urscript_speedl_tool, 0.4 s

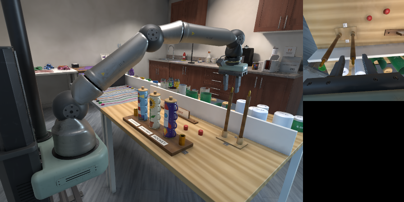R 380 189 778, 14 99 10, -60 0 80, 44. Base. Camera 455, 0 31 95, 100 -1 0

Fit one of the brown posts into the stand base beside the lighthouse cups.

speedl(in_tool([-0.002, -0.002, 0.109, 0.00, 0.00, 0.00]), a=5)
rq_move(153)
set_base([0.000, 0.000, 0.000])
